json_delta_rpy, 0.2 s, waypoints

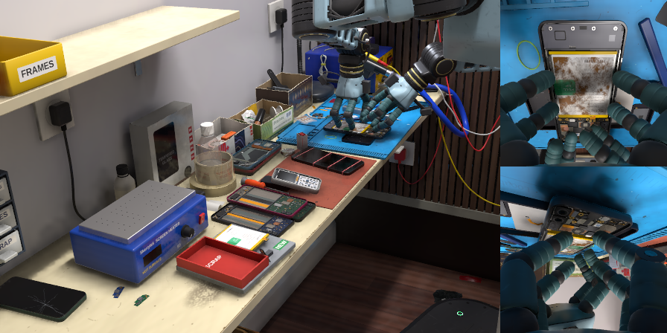R 379 -26 44, 54 47 -70, -65 76 0, 19, tips 18 -18 131, 19 17 131, -19 18 131, -19 -18 131. L 436 -17 23, 0 0 -100, 24 -97 0, 50, tips 19 33 117, 19 -33 116, -19 -33 116, -19 33 116. Base. Camera -528 1255 645, 66 -62 -42, -70 -71 -5

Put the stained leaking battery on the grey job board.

{"right": {"position": {"x": 0.1, "y": -0.8, "z": -10.9}, "rotation": {"roll": -0.4, "pitch": 0.5, "yaw": -0.2}, "grip": 0.20, "thumb": {"thumb_x": 2.9, "thumb_y": 0.9, "thumb_z": 0.0}, "index": {"index_x": 0.0, "index_y": 4.9, "index_z": 2.0}, "middle": {"middle_x": 0.0, "middle_y": 0.0, "middle_z": 0.1}, "ring": {"ring_x": 0.0, "ring_y": 0.0, "ring_z": 0.1}}, "left": {"position": {"x": 0.8, "y": -0.4, "z": -6.5}, "rotation": {"roll": -0.1, "pitch": 0.1, "yaw": 0.0}, "grip": 0.46, "thumb": {"thumb_x": 0.0, "thumb_y": 0.6, "thumb_z": 0.5}, "index": {"index_x": 0.0, "index_y": -0.1, "index_z": -0.1}, "middle": {"middle_x": 0.0, "middle_y": -0.1, "middle_z": -0.1}, "ring": {"ring_x": 0.0, "ring_y": 0.1, "ring_z": -0.1}}, "base": {"forward": -0.1, "left": -0.1, "turn_left": 0.0}}
